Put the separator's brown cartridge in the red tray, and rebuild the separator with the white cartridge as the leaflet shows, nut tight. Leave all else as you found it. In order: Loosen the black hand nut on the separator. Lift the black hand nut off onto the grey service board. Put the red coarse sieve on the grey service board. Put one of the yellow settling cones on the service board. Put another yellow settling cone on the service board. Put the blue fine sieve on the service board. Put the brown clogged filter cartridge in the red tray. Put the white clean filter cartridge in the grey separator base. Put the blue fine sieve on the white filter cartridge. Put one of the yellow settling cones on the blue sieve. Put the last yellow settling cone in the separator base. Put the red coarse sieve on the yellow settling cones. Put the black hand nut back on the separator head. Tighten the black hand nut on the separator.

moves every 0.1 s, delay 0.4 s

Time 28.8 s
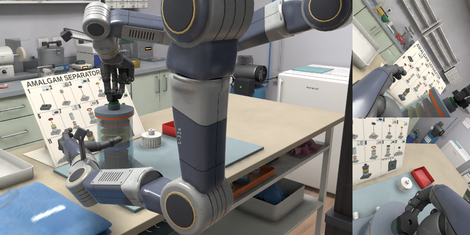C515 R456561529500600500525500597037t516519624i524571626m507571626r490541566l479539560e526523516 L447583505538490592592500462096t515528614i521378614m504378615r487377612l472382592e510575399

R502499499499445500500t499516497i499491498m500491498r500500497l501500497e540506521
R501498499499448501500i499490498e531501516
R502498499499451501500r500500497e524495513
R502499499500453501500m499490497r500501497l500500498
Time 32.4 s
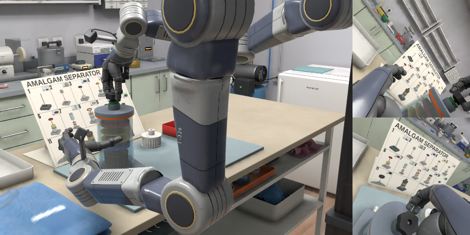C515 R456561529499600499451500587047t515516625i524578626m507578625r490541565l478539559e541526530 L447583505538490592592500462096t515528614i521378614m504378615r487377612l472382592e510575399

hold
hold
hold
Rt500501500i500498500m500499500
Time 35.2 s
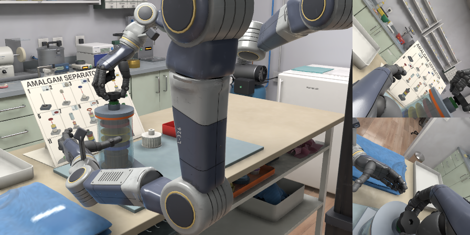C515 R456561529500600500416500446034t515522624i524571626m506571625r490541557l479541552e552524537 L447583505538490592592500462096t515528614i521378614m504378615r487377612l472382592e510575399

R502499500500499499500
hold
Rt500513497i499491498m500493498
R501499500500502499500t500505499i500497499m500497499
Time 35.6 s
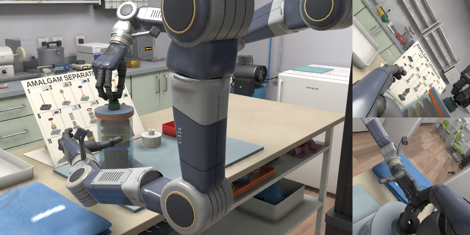C515 R456561529499600500454499411035t515521624i524571626m506571625r490542556l478542551e537517530 L447583505538490592592500462096t515528614i521378614m504378615r487377612l472382592e510575399

R501499500500506499500t500499500i500501500m500501500e504498504
R502499501500519499500t500498500i500502500m500502500
R502499501500533500500t500497500i500503500m500503500
R502499500500540500500t500496500i500504500m500504500
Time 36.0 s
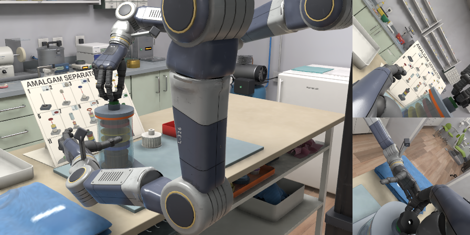C515 R456561529500600500455500411035t515521624i524571626m506571625r490543556l478542551e537516530 L447583505538490592592500462096t515528614i521378614m504378615r487377612l472382592e510575399

R502499499500544500500i499505500m500504500r500499502l500499501
R501499498500546500500i499504500r500498506l501498505
R501499497500545501500i499502500r500498504l500498504
R500499498500545501500r500499507l501498506
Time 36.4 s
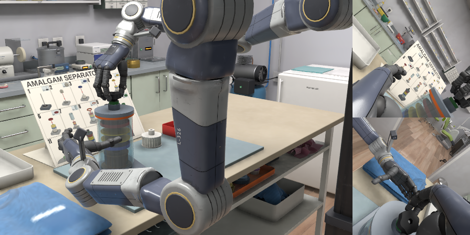C515 R456561529500600500433500426040t515519624i525574626m506574626r490543556l478542551e545520535 L447583505538490592592500462096t515528614i521378614m504378615r487377612l472382592e510575399

R500500498499545500500i500499500r500499505
R500499499500547500500l501500504
R500499499500549500500r500500502l500500502
R500499499500551500500e469495487
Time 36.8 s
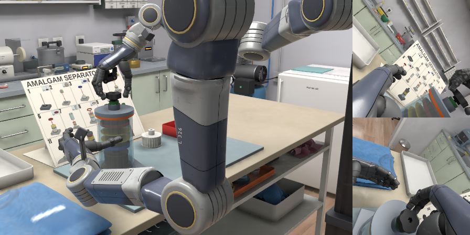C515 R457561529500600500401500483047t515516624i524579626m506578626r490541560l478540555e557526539 L447583505538490592592500462096t515528614i521378614m504378615r487377612l472382592e510575399

R500500499500554499500
R500499499501556499500e454491474
R501499499501557499500
R501499499500556499500
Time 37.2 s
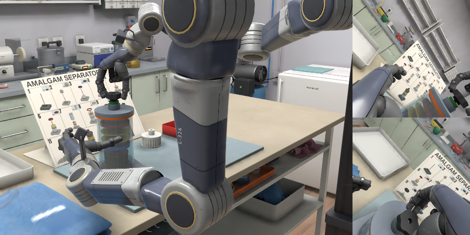C515 R456561529500600500414500551047t515516624i524578626m506578626r490540565l479539559e554526537 L447583505538490592592500462096t515528614i521378614m504378615r487377612l472382592e510575399

R502500498500552499500e458486462
R503500498500533499500
R503499498500512499500
hold
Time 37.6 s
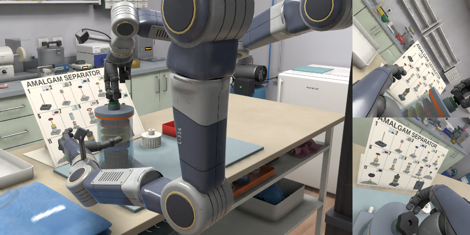C515 R456561529499600500468500595047t515516624i524578626m506578626r490541566l478539559e536523527 L447583505538490592592500462096t515528614i521378614m504378615r487377612l472382592e510575399

hold
R501499500500499500500t500504500i500495500m500495500
Rt500505500m500494500
R501499500500498500500t500505500i500494500
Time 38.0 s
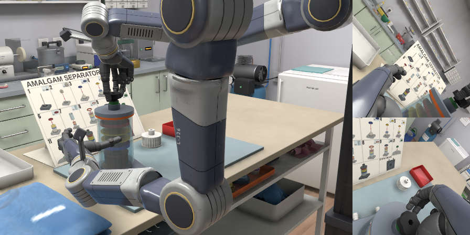C515 R456561529500600500528500596047t515516624i524578626m506578626r490541566l478539559e525519517 L446583505538490592592500462096t515528614i521378614m504378615r487377612l472382592e510575399

Rt500504500i500494500m500494500
R502500500500498500500t500499500i500494500m500494500
R502500499500495500500t500501500i500498500m500499500
R501500499500476500500t500507499i499497499m500498499
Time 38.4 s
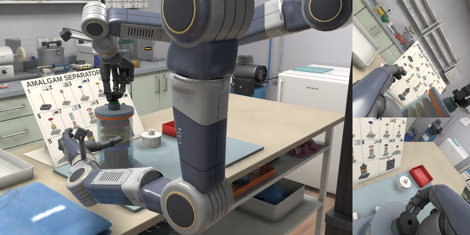C515 R456561529500600500528500596041t515518624i524574626m506574626r490541566l478539559e525519517 L447583505538490592592500462096t515528614i521378614m504378615r487377612l472382592e510575399

R501499499500456500500t500515497i499495498m500496497r500500497l501500497
R502499499500446501500t501518496i499492498m500492497e542509536
R502499500499445501500r500500497
R502499500499445500500t500516497i499491498r500500497l501501497
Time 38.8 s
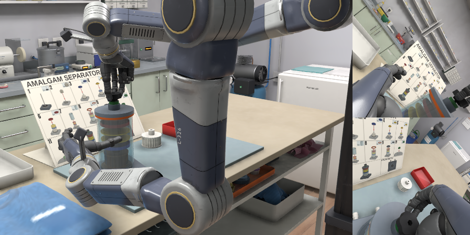C515 R456561529500600500525500597037t515518625i524571626m506570626r490541566l478539559e526520518 L447583505538490592592500462096t515528614i521378614m504378615r487377612l472382592e510575399

R501499499500445500500m500492498e540505521
R501499499500448501500i499490498r500500497
R502499499500452501500r500501497l500500498e524497512
R502499500499454500500
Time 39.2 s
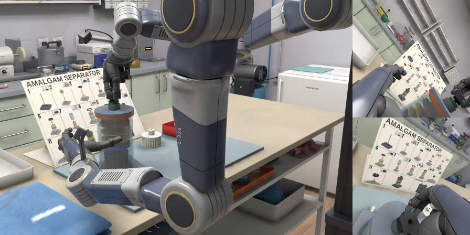C515 R456561529500600500452500588034t516521624i524571625m506571625r490540563l479539557e543524532 L447583505538490592592500462096t515528614i521378614m504378615r487377612l472382592e510575399

R502499500499455500500m500491497r500501497l500500498
R501499500499456500500
R501499500499455500500
R502499500499454500500r500501499l500501499e473489492
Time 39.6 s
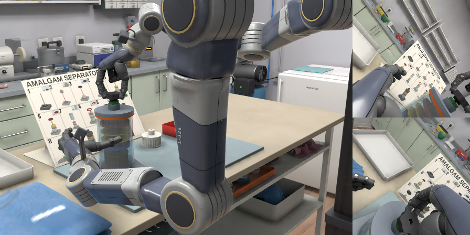C515 R456561529500600501404500528034t516522624i524571626m506571626r490541560l479540554e557525539 L447583505538490592592500462096t515528614i521378614m504378615r487377612l472382592e510575399

R502499500500456500500
R502499500500459500500
R502499500499462499500
R502499500499475499500
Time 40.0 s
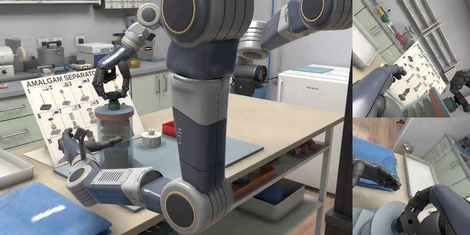C515 R456561529500600500408500462034t516522624i524571626m506571625r490541557l479540552e555524538 L447583505538490592592500462096t515528614i521378614m504378615r487377612l472382592e510575399

hold
R502499500500498500500
hold
hold
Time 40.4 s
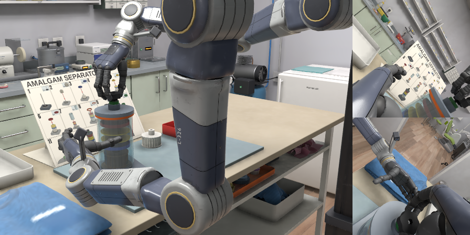C515 R456561529499600500442500419034t516522624i524571626m506571625r490542557l478541551e540517532 L447583505538490592592500462096t515528614i521378614m504378615r487377612l472382592e510575399

R502499500500502499500t499512497i499492498m500493498r500501499l500501500
R503499500500507499500t500504499i499497499m500497499
R503499500501521500500t500499500i500501500m500501500r500499500l500499500
R502499501501535500500t501498500i500502500m500502500r500499500l500499500e537517519
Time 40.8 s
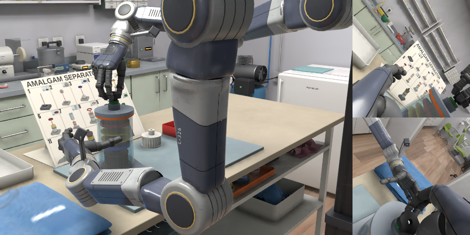C515 R456561529500600500455500410034t516522624i524571626m506571625r490542557l478541551e537515530 L447583505538490592592500462096t515528614i521378614m504378615r487377612l472382592e510575399

R502499500500543500500t501497500i500503500m500503500
R502499500499546501500t501496500i500504500m500504500
R502499499499546501500t500496500i499505500m500505500r500499504l501500502
R501499498500545500500l501499505
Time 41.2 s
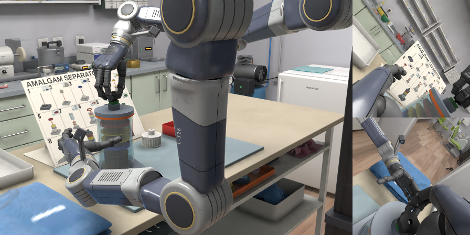C515 R456561529500600501443501418036t515521624i524572625m506572625r490543556l478541551e541518533 L446583505538490592592500462096t515528614i521378614m504378615r487377612l472382592e510575399

R500499498500545500500m500501500r500499507l500500504
R500499498500545501500t499499500i500499500l500499503
R500500498500546500500r500500504l500500502
R500500498500547500500
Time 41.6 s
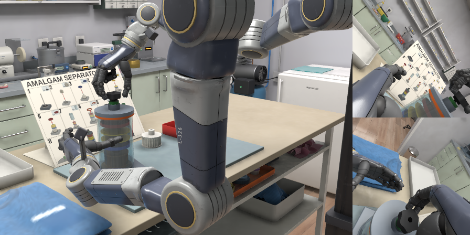C515 R457561530500600500407500462043t516518624i525576626m506576626r490542556l478541551e556524539 L447583505538490592592500462096t515528614i521378614m504378615r487377612l472382592e510575399

R500499499500551500500r500500502l500500502e468494487
R500499499500554500500
R500499499501556499500l500500502
R501500498500556499500e452491467
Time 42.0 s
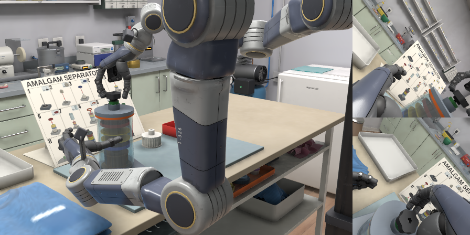C515 R457561529500600500407500537047t515516624i524578626m506578626r490540564l478540556e556524539 L447583505538490592592500462096t515528614i521378614m504378615r487377612l472382592e510575399

R501500498500556499500l501499501
R502499499500551499500
R503500497500531499500
hold
